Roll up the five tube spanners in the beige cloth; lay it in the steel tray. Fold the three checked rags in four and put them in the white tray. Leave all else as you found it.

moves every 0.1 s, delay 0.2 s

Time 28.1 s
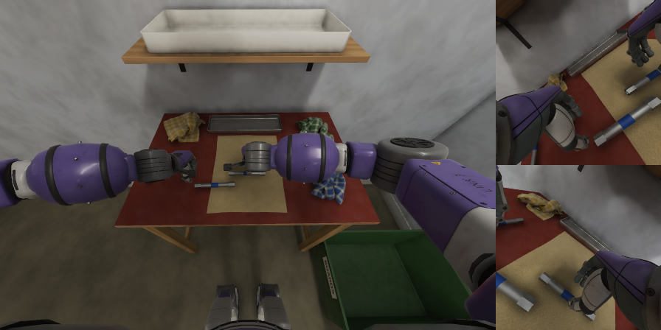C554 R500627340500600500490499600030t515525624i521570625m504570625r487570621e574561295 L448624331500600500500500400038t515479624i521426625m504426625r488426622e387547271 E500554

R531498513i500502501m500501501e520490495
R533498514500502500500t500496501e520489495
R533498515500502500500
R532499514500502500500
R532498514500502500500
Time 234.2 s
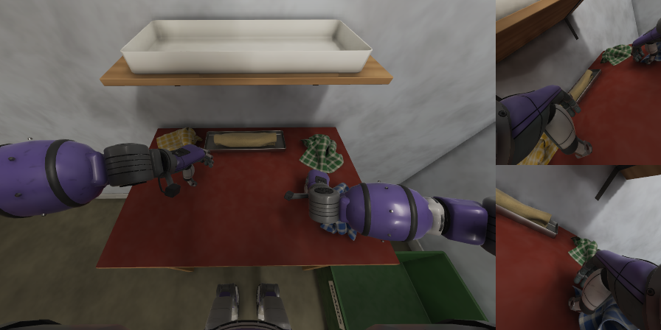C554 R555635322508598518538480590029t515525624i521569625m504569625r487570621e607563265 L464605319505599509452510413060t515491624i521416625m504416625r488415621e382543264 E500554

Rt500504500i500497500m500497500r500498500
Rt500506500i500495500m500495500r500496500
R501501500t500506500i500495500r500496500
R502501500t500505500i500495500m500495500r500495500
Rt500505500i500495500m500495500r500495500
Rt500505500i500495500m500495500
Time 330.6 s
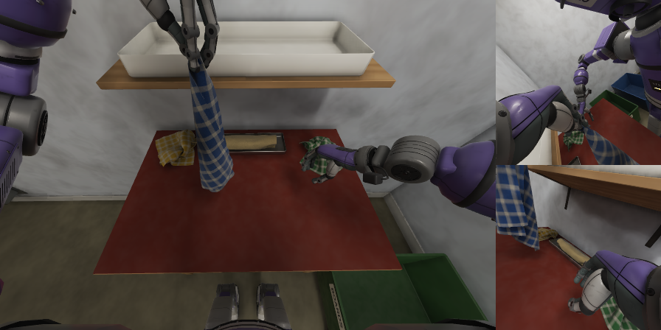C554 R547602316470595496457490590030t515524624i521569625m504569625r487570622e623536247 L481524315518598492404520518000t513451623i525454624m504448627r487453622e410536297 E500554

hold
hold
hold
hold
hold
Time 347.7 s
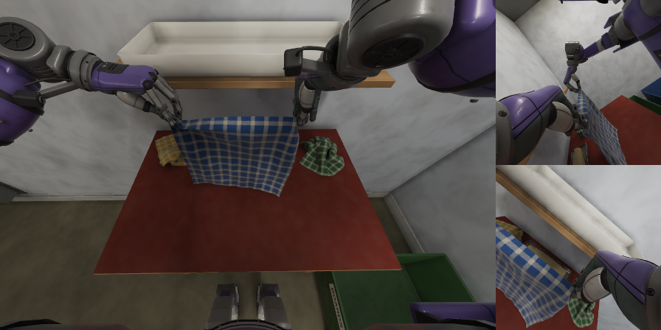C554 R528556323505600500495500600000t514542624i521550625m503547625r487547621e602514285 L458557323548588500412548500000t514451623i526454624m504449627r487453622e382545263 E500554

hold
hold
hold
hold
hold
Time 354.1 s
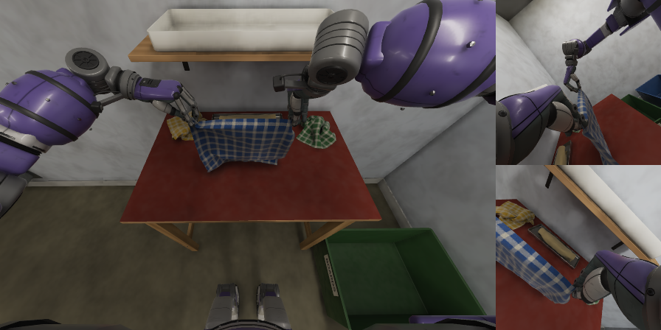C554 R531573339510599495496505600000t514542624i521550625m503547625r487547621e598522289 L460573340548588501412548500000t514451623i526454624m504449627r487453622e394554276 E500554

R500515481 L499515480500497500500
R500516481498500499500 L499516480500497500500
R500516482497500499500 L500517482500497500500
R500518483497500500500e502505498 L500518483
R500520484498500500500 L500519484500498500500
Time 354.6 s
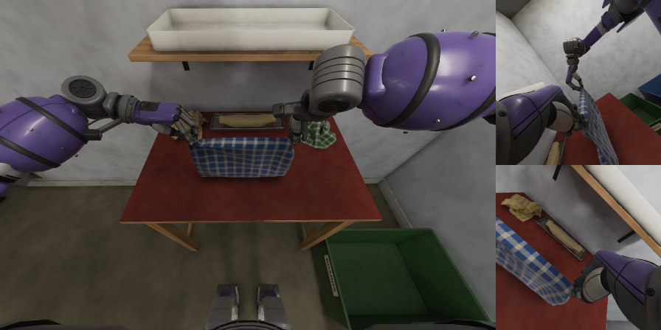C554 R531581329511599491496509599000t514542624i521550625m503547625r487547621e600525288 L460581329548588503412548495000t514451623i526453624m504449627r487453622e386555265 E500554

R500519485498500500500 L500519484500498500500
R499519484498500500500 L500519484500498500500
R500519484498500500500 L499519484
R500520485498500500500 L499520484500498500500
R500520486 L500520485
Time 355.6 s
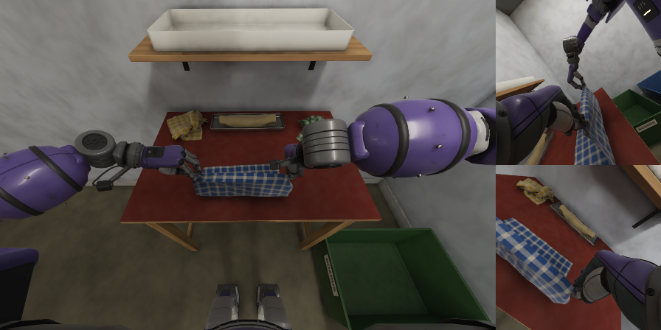C554 R531602313511598485496515599000t514542624i521550626m503547625r487547621e601536286 L460602313548588506413548490000t514451623i526453624m504449627r487453622e381556250 E500554

L500507496
hold
R500500500
hold
hold
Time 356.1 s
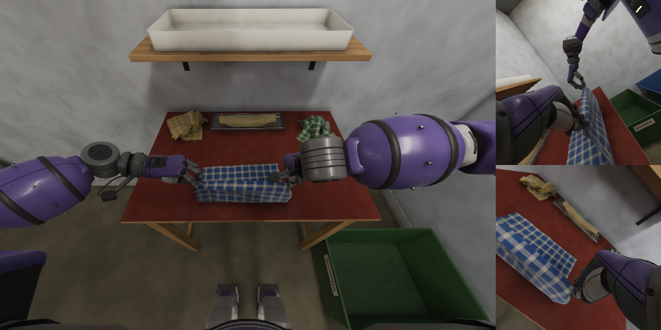C554 R531606311511598485496515599000t514542624i521550626m503547625r487547621e601539285 L460607311548588506413548490000t514451623i526453624m504449627r487453622e381557248 E500554

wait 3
R499500505 L499500505
R499501511499500500500 L499501510
R499501519498499500500 L499503516500501500500
R499502523497499500500e495494507 L499505519
R499504525497499500500 L500506521500501499500
R499505525497499500500 L499507521500501499500
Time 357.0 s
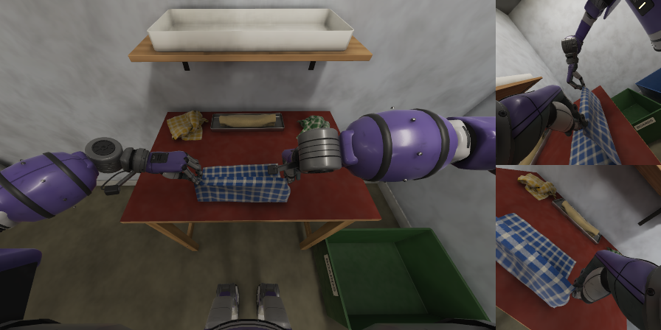C554 R531607316511598484495517598000t514542624i521550626m503547625r487547621e600539286 L460607316548588505413548491000t514451623i526453624m504449627r487453622e383559250 E500554

R499507524498499500500 L499508521500501500500
R499509523498500500500 L499510521500501500500
R499511522498500501500 L500512520500501500500
R499511522498500501500 L500512519500501499500
R500513522498500501500 L500512518
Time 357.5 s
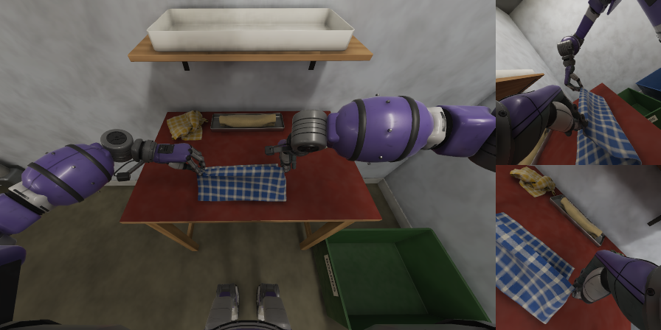C554 R530610328511597479494522597000t514542624i521550626m503547625r487547621e596538290 L460611326549587504413549493000t514451623i526453624m504449627r487453622e389566258 E500554

R500513521498500501500e490502506 L499513517500501499500
R500515520498500501500 L499515516
R499516519498501501500 L499517515501500499500
R499519517498501501500 L499518514
R499518517498500502500 L499517515500499499500
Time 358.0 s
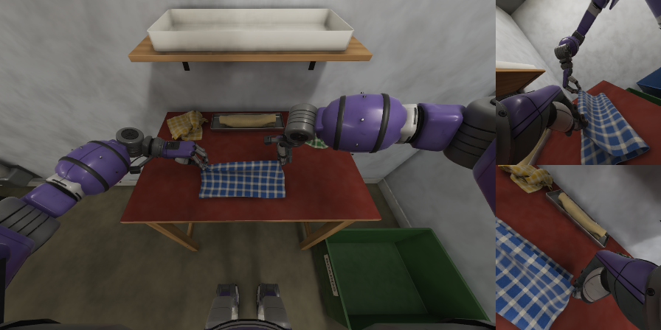C554 R530617339509596474494526596000t514542624i521550626m503548626r487547621e592540293 L460619335550586503414551495000t514451623i526453624m504449627r487453622e398571267 E500554

R500519516498500502500 L500517514500500499500
R500520515498501502500 L500519512
R499521513498501503500 L500520511
R500521512498501503500 L499520510
R500518509498501502500 L499516508
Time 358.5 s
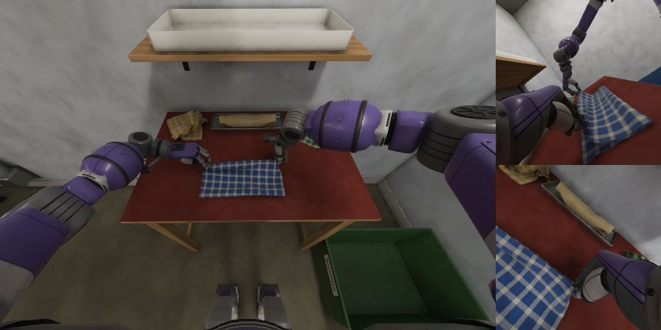C554 R529627347506595470494530595000t514542624i521550626m503548626r487547621e585546295 L459628342552585503415552495000t514451623i526453624m504449627r487453622e408575275 E500554

R500513506499501502500 L500511505
R499507503 L500506503
hold
hold
hold
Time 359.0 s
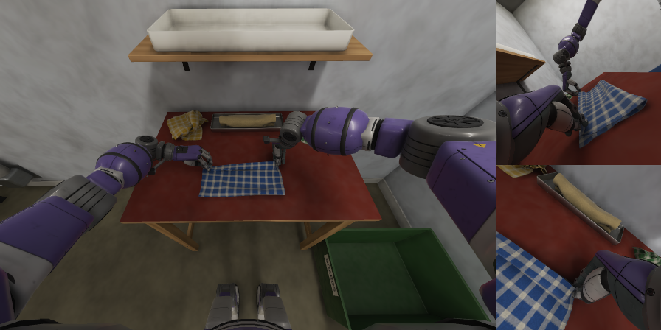C554 R529635350502595467494533594000t514542624i521550626m503548626r487547621e581551296 L459634345552585503415552495000t514451623i526453624m504449627r487453622e416575281 E500554

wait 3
R500500499t503519492i499486494m501494497r500501501
Rt502508496i500496498m501503499r500508501
R500500499t501492499i499511500m500513499r499515501
R501498499t500485500i495513500m500515500r500516500
R500497499t501482501i497518500m501517500r501510499
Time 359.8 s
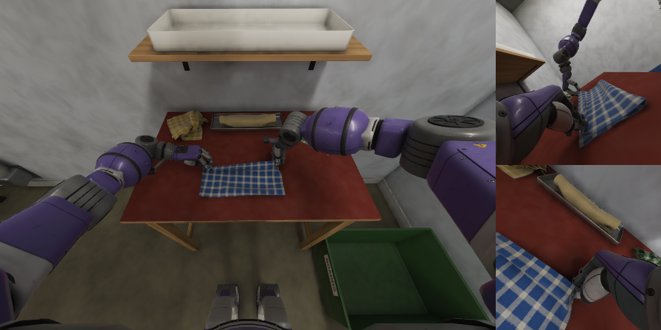C554 R529634350502595468494532595000t515542624i525550625m504549625r487551622e582551296 L459635345552585503415552495000t514451623i526453624m504449627r487453622e416575281 E500554

R500497500t500488501i499512500r501508499
R501498501t500496500i500506500m501505500
R501498502m500501500
R502497503
R503494504e501494503
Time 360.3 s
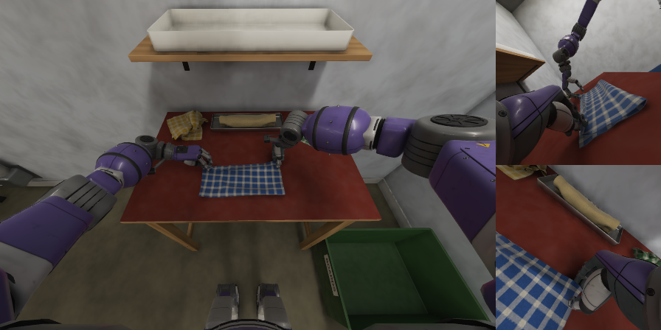C554 R529633350502595468494532594027t515526624i521568625m505568625r487567621e582550296 L459635345552585503415552495000t514451623i526453624m504449627r487453622e416575281 E500554

R505490506e502491503
R504485507
R501478507
R497477504
R496484502 L500500500500500499500
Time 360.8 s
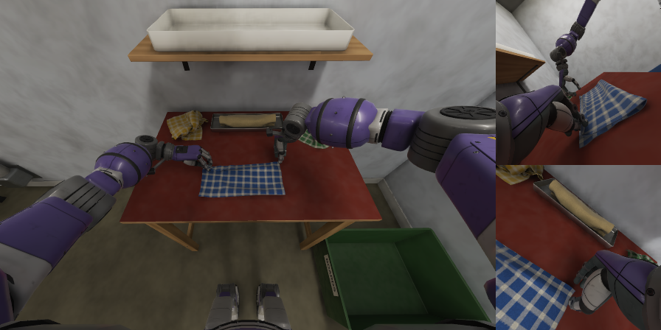C554 R531628353502595468494532595027t515526624i521568625m504568625r487567621e583547297 L459634345552586503415552495000t514451623i526453624m504449627r487453622e416575281 E500554

hold
L500500500
hold
R499500500
R493499496
R486498492
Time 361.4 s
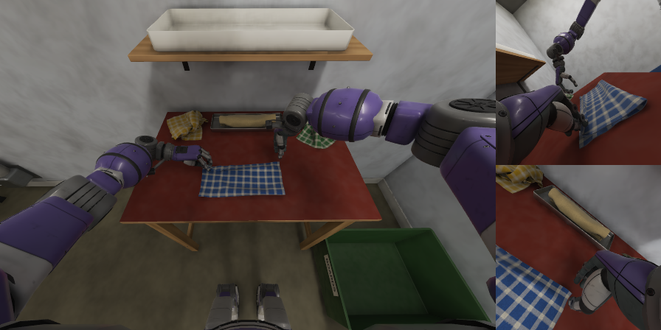C554 R530622354502595468494532594027t515526624i521568625m504568625r487567621e583544297 L459634345552585503415553495000t514451623i526453624m504449627r487453622e416575281 E500554

R477496487500499500500
R470495484
R466494481500499500500e486498507
R466495481500498500500e484497508
R467495481
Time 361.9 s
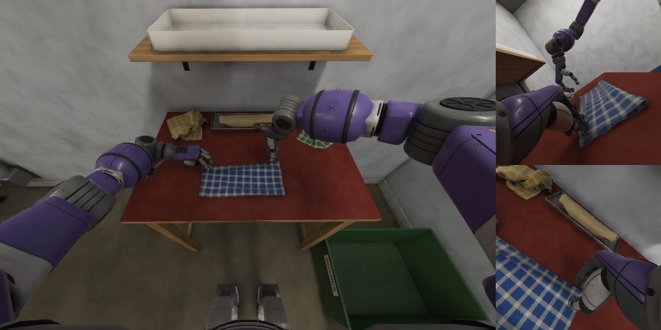C554 R520621348502595468493532594027t515526624i521568625m504568625r487567621e581544299 L459634345552585503415553495000t514451623i526453624m504449627r487453622e416575281 E500554

R467496482
R467499482
R467503481499499500500
R468507481
R467509482500500500500
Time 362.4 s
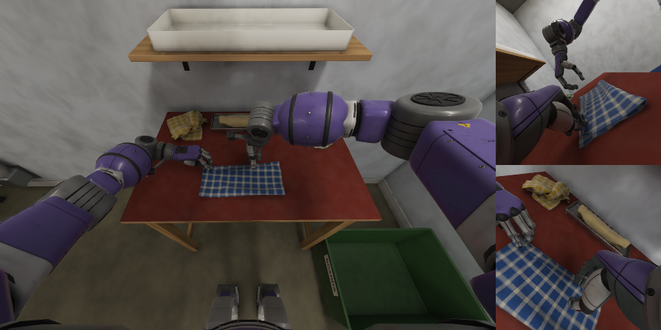C554 R502619338503595468492532594027t515526624i521568625m504568625r487567621e572545302 L459634345552585503415553495000t514451623i526453624m504449627r487453622e416575281 E500554

R468510482e474507504
R468510482
R468510482
R469511482
R473516485
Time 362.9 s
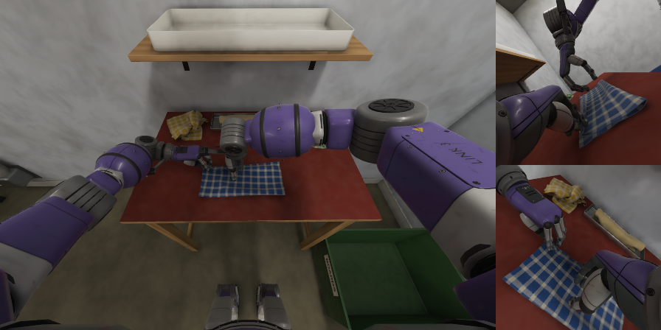C554 R485624329503595468492533594027t515526624i521568625m504568625r487567621e559549304 L459634345552585503415553495000t514451623i526453624m504449627r487453622e416575281 E500554

R480520489
R488522494
R495518499
R499511500
hold
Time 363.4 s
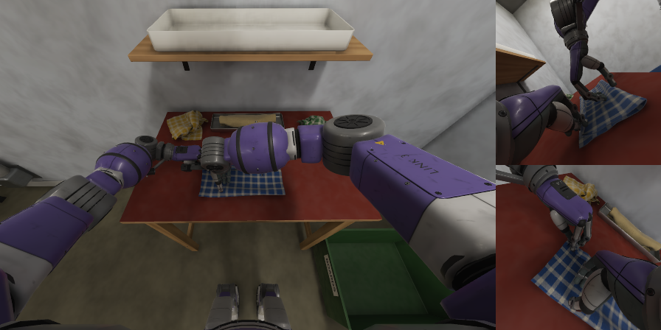C554 R475632323503595468492533594027t515526624i521567625m504568625r487567621e547556303 L459634345552585503415553495000t514451623i526453624m504449627r487453622e416575281 E500554

hold
hold
R500501498
R500501496e500497501
R501500494
R500500492
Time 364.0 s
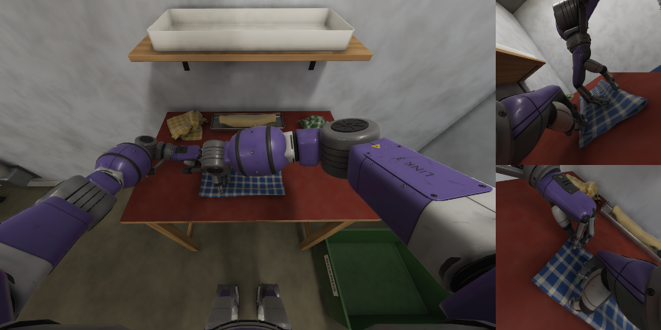C554 R474635323503595468491532594026t515526624i521567625m504568625r487567621e547557302 L459634345552585503415553495000t514451623i526453624m504449627r487453622e416575281 E500554

R500501491
R500501491
R501501490
R501501491
R500501492
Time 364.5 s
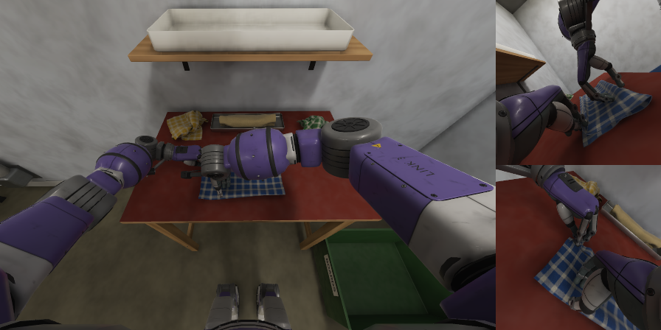C554 R475635319503595468492532594027t515526624i521567625m504568625r487567621e547557302 L459634345553585503415553495000t514451623i526453624m504449627r487453622e416575281 E500554

R500501494
hold
hold
hold
R502493500
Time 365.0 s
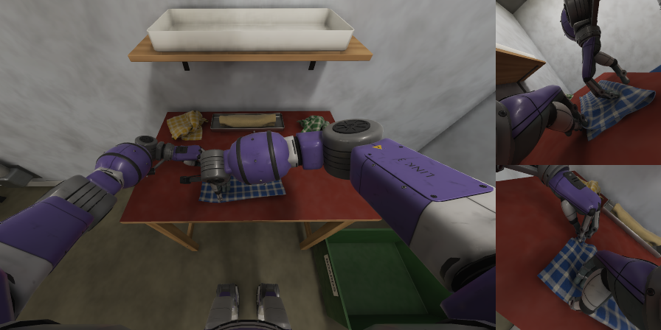C554 R475635316503595468492532594026t515526624i521567625m504568625r487567621e548558302 L459634345552585503415553495000t514451623i526453624m504449627r487453622e416575281 E500554

R504485500501500500500
R508477502502500501500
R513474503503500501500
R520476504503499502500e524483504
R526480505502499502500
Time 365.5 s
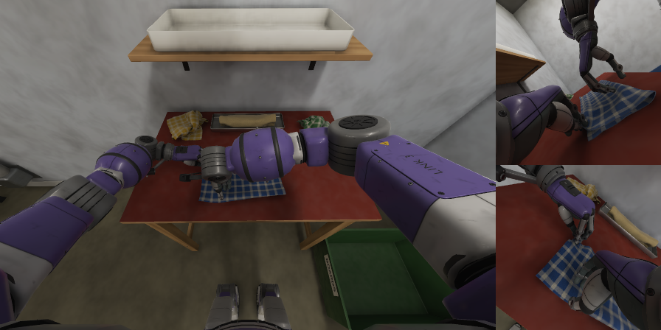C554 R476631316503595469491531595026t515526624i521567625m504568625r487567621e551555303 L459634345553585503415553495000t514451623i526453624m504449627r487453622e416575281 E500554

R532484505502499503500 L500496498
R533486505502499503500 L500491494e484498489
R534487505503499503500 L500486489500499501500
R534486505503500503500 L500483485500498502500
R533488505502500503500e537488488 L500482483500498502500
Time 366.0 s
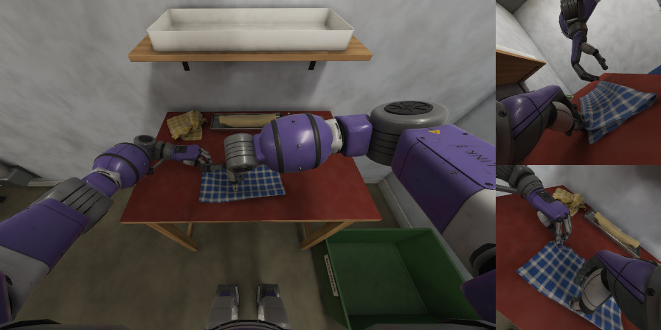C554 R490619318499597474489526596026t515526624i521567625m504568625r487567621e567548302 L459633344552585503415553495000t514451623i526454624m504449627r487453622e413575279 E500554

R534487506502499504500e538486486 L499481482500498502500
R534489506502498505500e539488481 L500482481500498501500
R535491505503498506500e540491476 L500484480499498501500
R536492506503498507500 L500484480500498501500
R537494506503497508500 L500486478500498501500
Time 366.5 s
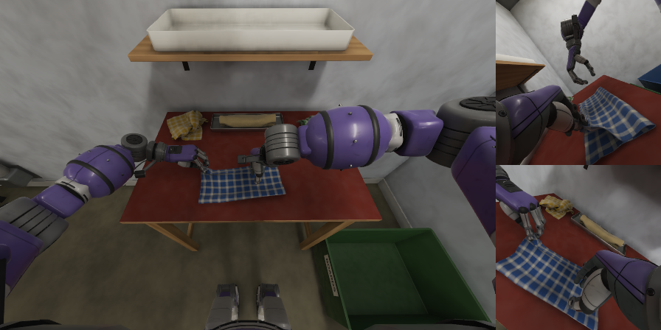C554 R506613321493597478486520597026t515526624i521567625m504568625r487567621e588542295 L459624336549587505413549492000t514451623i526453624m504449627r487453622e399572267 E500554

R537494507503497509500 L500486478500498500500
R537494507504497509500 L499487478499498499500
R537495507504497509500 L499488478500498499500
R536495506503497509500 L499489477500498500500
R536495506503497509500 L500490476500498500500e485483483
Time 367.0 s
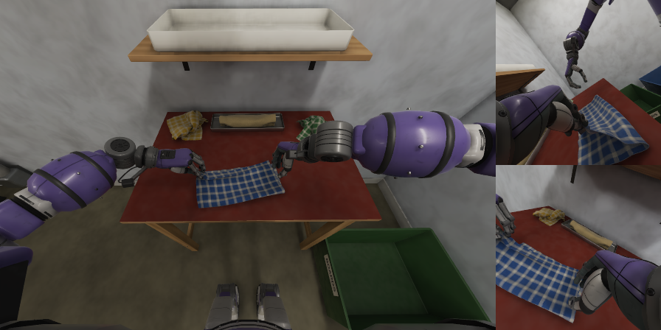C554 R526609325479596484478511597026t515526624i521567625m504568625r487567621e608539278 L459616324547588506413548488000t514451623i526453624m504449627r487453622e389567256 E500554

R535495506503497509500 L500492477
R530495506503497507500 L499496476
R522497505502498505500 L499499475
R511499503501499503500 L500499480
R504500501 L500500485
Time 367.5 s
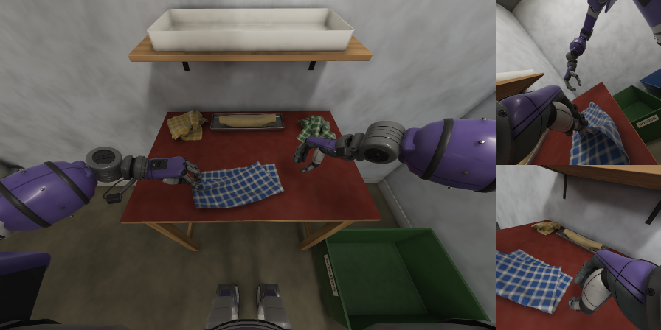C554 R544606328465593488472502596026t515526624i521567625m504568625r487567621e618534262 L458612312547588508413548486000t514451623i526453624m504449627r487453622e381559247 E500554

L500500493
hold
hold
hold
R493503503500498497500t500498500i500502500m500502500r500502500e496498511 L500500501
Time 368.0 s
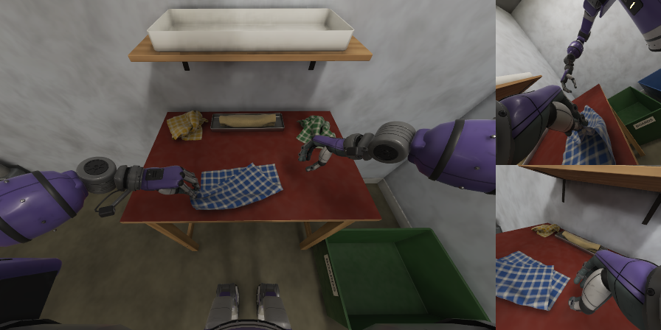C554 R546606329463592489471500596026t515526624i521567625m504568625r487567621e619534260 L458611306547588508413548486000t514451623i526453624m504449627r487453622e379556242 E500554

R485506508501496495500 L500500502
R476510513501494492500 L500500503
R470513516501492490500 L501499505
R467516518501490489500 L501500505
R467515518501490488500 L500500505
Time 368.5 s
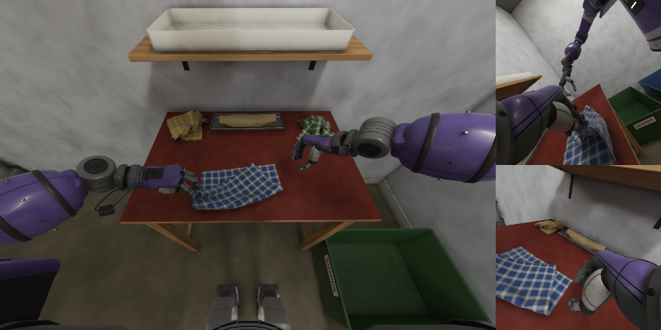C554 R539609332471595487465502594030t515524624i521569625m504569625r487569621e615534267 L458611306547588508413548486000t514451623i526453624m504449627r487453622e379556243 E500554

R467515517502491488500 L500500504
R467515516502491489500e463504535 L501500504
R468517514501491490500e462504531 L501500505
R468518513501491492500e462506527 L501499505
R468522510501491493500e463510523 L500500504
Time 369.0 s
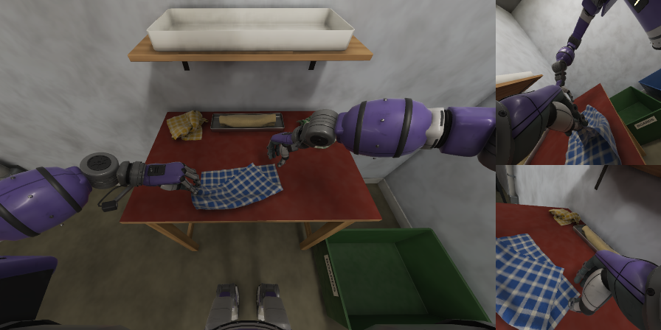C554 R523617341494599486450509586030t515524624i521569625m504570625r487569621e599538288 L459611309547588508413548486000t514451623i526453624m504449627r487453622e380558244 E500554

R469523509502492494500e463511519 L500500504
R473524507502493494500 L501500505
R478524506501494495500 L501499505
R487524503501496497500 L501500503
R494520501 L500500502
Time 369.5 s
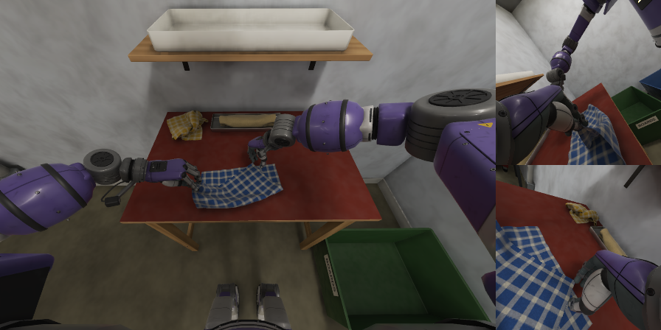C554 R508629347508599488439515578030t515524624i521569625m504570625r487569621e579542300 L459611311547588508413548486000t514451623i526453624m504449627r487453622e381559246 E500554

R500511500 L500500501
hold
R501501500
hold
R500501501
R499501503
R497501507500500501500
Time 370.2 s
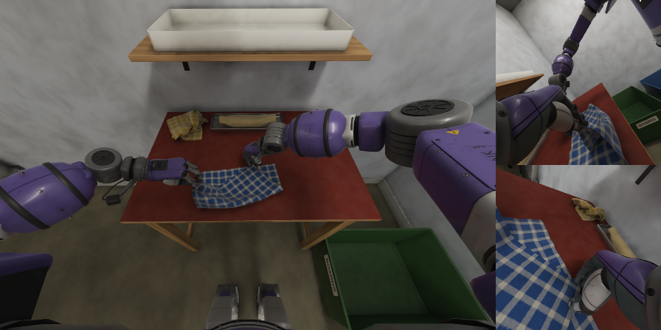C554 R506636347510599489438515577030t515524624i521569625m504569625r487569621e573547301 L459611312547588508413548486000t514451623i526453624m504449627r487453622e382560247 E500554

R495501511501500502500
R494501513502500502500i500502501
R495501510503500502500
R497501506504500503500i500503501
R499502503505500504500
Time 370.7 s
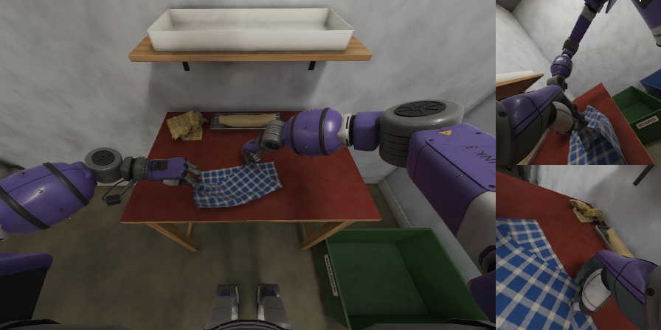C554 R504636351508599490437512577029t515524624i521568625m504569625r487569621e570548302 L459611312547588508413548486000t514451623i526453624m504449627r487453622e382560247 E500554

R500502502505500504500
R500502501505500504500
R500502501505500504500i500503500
R500502501504500503500
R500502501503500502500i500503500
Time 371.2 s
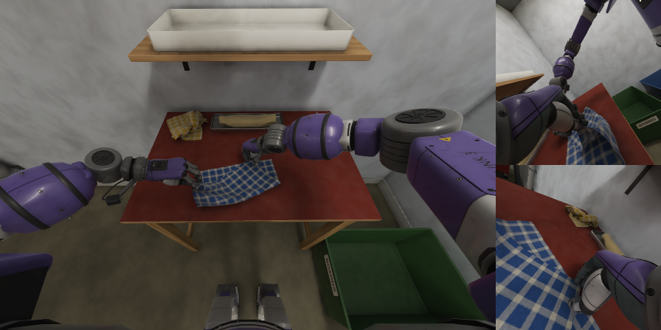C554 R503636353502600497437503577030t515524624i521568625m504569625r487569621e573551300 L459611312547588508413548486000t514451623i526453624m504449627r487453622e382560247 E500554

Ri500499500r500499500
R500503501501500501500t500509499i500494499m500498500r500495500
Rt501517497i500489498m500496499
Rt502521494i500488497m500495498
Rt501514496m500495499r500497500
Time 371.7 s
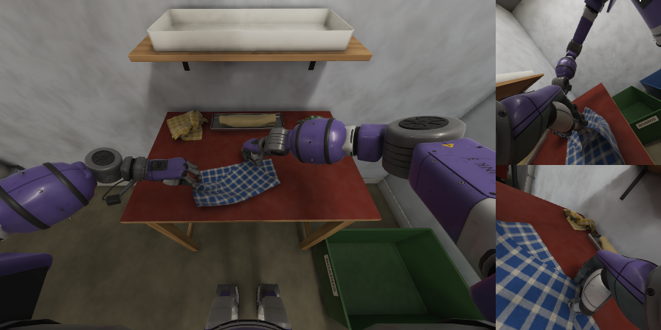C554 R502636354498600503437497577031t515523624i521569625m504569625r487568621e574553299 L459611312547588508413548486000t514451623i526453624m504449627r487453622e382560247 E500554

R500501500t500503500i500498500m500497500r500497500
Rt499495503i500501501m500499501r500497500
Rt499493503i500502502r500497500
Rr500497500
Rt499495502m500499501r500497500
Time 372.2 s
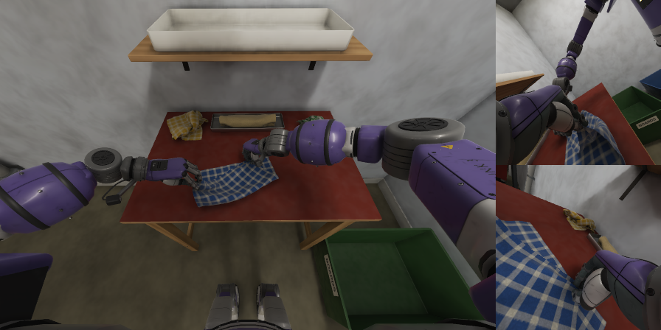C554 R503637354498600503437496577007t516540621i521560623m504563624r487562621e575554298 L459611312547588508413548486000t514451623i526453624m504449627r487453622e382560247 E500554

Rt499495502
Rr500498500
R501501499t500503499i500497499m500497499r500498500
R502501499t501510497i500492498m500495499
Rt502515495i500489497m500494498
hold
Rt501512495i499492497m500496498r500498500
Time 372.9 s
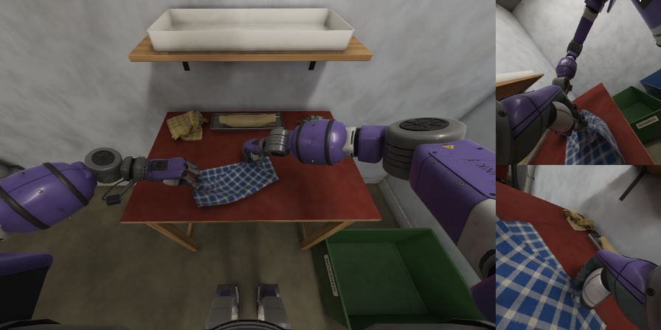C554 R503636354498600503437496577008t516538622i521559624m504561625r487557621e575554298 L459611312547588508413548486000t514451623i526453624m504449627r487453622e382560247 E500554

Rm500496499
Ri499491497r500498500
Rt501512495m500496499
Rr500499500
Rt501513495i500490497m500496499r500499500
hold
Rr500499500
Rt501514494i499489496m500495498r500498500
hold
Rt501515494
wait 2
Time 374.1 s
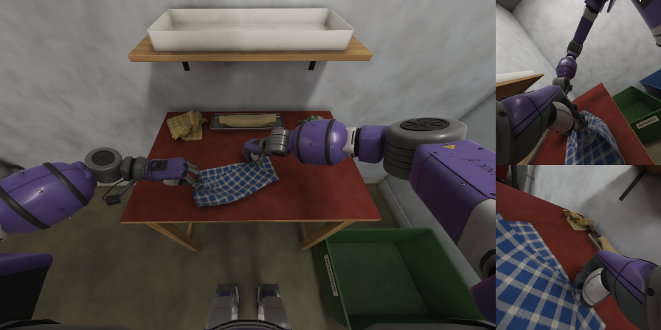C554 R503636354497600503437496577000t516541622i521556625m504556624r487552621e575554298 L459611312547588508413548486000t514451623i526453624m504449627r487453622e382560247 E500554

R501498499
R501495498501500501500
R502490496e509495498
R503485494502500502500e512493498
R503482494502500502500
R503483494502500502500
R503485496502500501500
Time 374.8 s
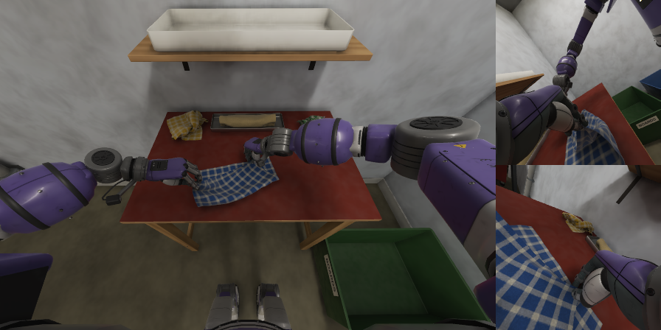C554 R504633352496600505437494577000t516542622i521556625m504556624r487552621e579552297 L459611312547588508413548486000t514451623i526453624m504449627r487453622e382560247 E500554

R502489496
R501494498
R500498499500500501500
hold
Rm501495498
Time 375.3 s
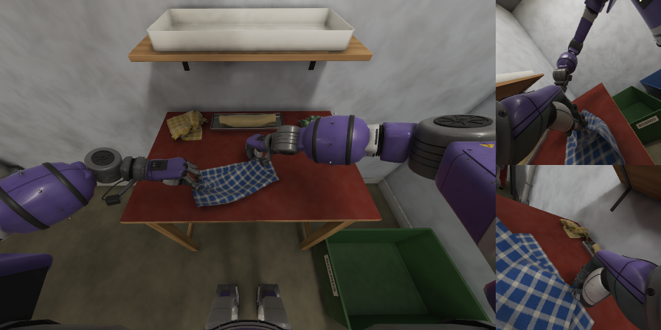C554 R505626350494600508437491577000t516542622i521556625m504556624r487552621e584550295 L459611312547588508413548486000t514451623i526453624m504449627r487453622e382560247 E500554

hold
hold
R503496497500502500500 L501499499500499500500
R506491493501504500500
R509486489502505501500 L501498498500499501500
R512482485503507502500 L501497496499498501500
